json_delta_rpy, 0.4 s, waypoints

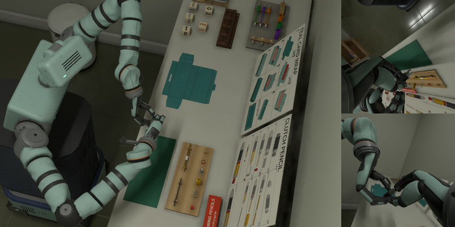R 532 -26 171, -20 69 -69, 48 68 55, 25, tips 13 20 105, 17 58 106, 4 58 106. L 521 -6 150, 89 -15 -42, 42 65 64, 9, tips 13 -26 105, 17 -48 105, 4 -47 105. Base. Camera 794 -970 1777, -11 52 -84, 97 24 2

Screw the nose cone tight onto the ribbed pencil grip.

{"right": {"position": {"x": 1.1, "y": 0.3, "z": -1.1}, "rotation": {"roll": -0.6, "pitch": -33.3, "yaw": 33.2}, "thumb": {"thumb_x": -0.1, "thumb_y": 0.1, "thumb_z": 0.0}, "index": {"index_x": 0.0, "index_y": -0.1, "index_z": 0.0}, "middle": {"middle_x": 0.0, "middle_y": 0.1, "middle_z": 0.0}}, "left": {"position": {"x": 0.6, "y": -0.1, "z": -0.3}, "rotation": {"roll": -0.1, "pitch": 0.0, "yaw": 0.0}, "grip": 0.00, "thumb": {"thumb_x": 2.7, "thumb_y": -22.1, "thumb_z": -8.1}, "index": {"index_x": -0.7, "index_y": 12.3, "index_z": -5.1}, "middle": {"middle_x": 0.0, "middle_y": 7.0, "middle_z": -3.0}}, "base": {"forward": -0.1, "left": 0.1, "turn_left": 0.0}}
